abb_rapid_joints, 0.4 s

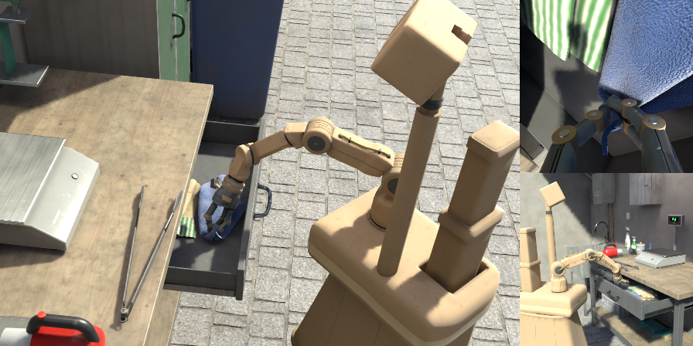R joints -36 64 66 35 49 89, 371 363 47, -6 57 -82, -20 -81 -55, 0, tips 0 -1 122, 10 8 124, -10 9 123. Torso joints 379. Camera -696 1176 1397, 56 -51 -65, -64 -77 6
MoveAbsJ [-35.6,63.7,66.3,35.3,48.9,88.8], vmax, fine, tool0;
g_MoveTo 0.0;
Set_thumb [0.0,-1.0,121.7];
Set_index [9.7,7.6,124.0];
Set_middle [-9.7,9.3,123.0];
Set_torso [379.2];

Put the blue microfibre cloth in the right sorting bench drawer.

MoveAbsJ [-35.5,63.0,66.7,34.9,49.2,89.1], vmax, fine, tool0;
g_MoveTo 6.8;
Set_thumb [0.0,-18.0,121.6];
Set_index [9.7,19.6,122.9];
Set_middle [-9.7,19.4,123.0];
